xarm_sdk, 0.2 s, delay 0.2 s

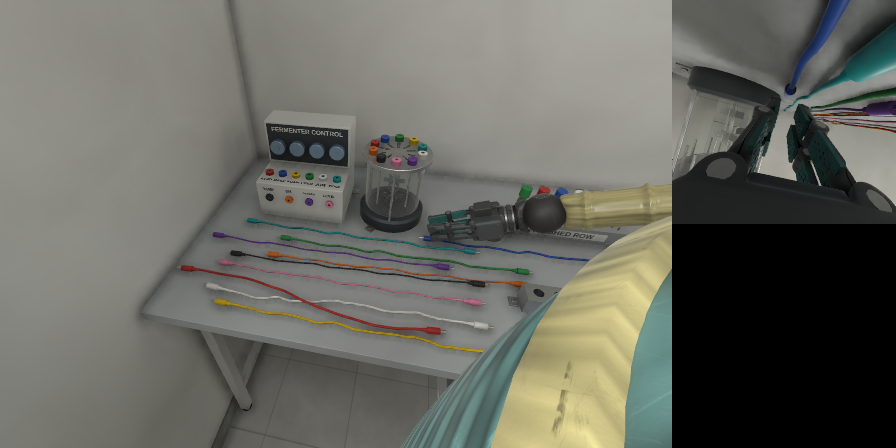R 658 -274 49, 48 78 -40, -85 52 1, 21. Base. Camera 134 133 602, 73 -20 -66, -27 -96 -1
arm.set_servo_cartesian([658.5, -274.5, 49.5, 179.2, 66.5, -122.4])
arm.set_gripper_position(160)
base.move(0.0, 0.0, 0.0)

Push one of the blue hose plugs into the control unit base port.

arm.set_servo_cartesian([658.9, -272.9, 27.0, 179.3, 67.1, -122.4])
base.move(0.1, 0.0, 0.0)
